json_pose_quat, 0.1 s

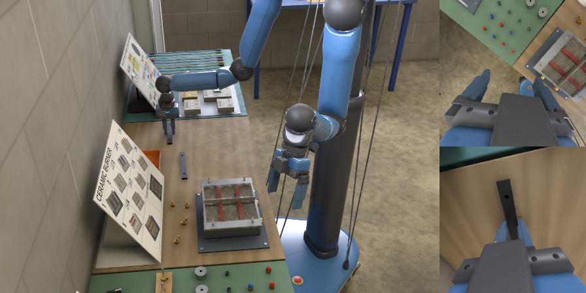R 467 -374 835, 0 0 -100, -96 28 0, 21. L 344 419 1050, 24 18 -96, 20 -97 -13, 94. Base. Camera 825 1230 1841, -29 -78 -56, -93 36 -2
{"right": {"position": [0.467, -0.374, 0.835], "rotation": [0.002, 0.600, -0.800, -0.001], "gripper": 0.021}, "left": {"position": [0.344, 0.419, 1.050], "rotation": [0.078, -0.985, -0.090, -0.127], "gripper": 0.094}, "base": [0.000, 0.000, 0.000]}

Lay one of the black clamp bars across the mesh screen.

{"right": {"position": [0.466, -0.374, 0.839], "gripper": 0.000}}
